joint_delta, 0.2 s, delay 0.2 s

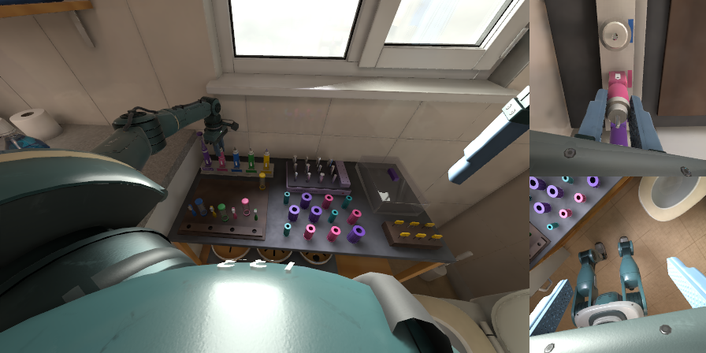R joints 133 39 -95 113 -51 98 -105, 328 -129 467, 0 0 -100, 0 -100 0, 110. L joints 67 52 -75 41 83 -78 -89, 523 544 102, 0 1 -100, -97 -23 0, 25. Torso joints 444. Base. Head 32 47. Camera 97 42 604, 58 36 -73, 53 -85 0

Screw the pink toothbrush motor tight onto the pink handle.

L495500512501493498169496 B500500500
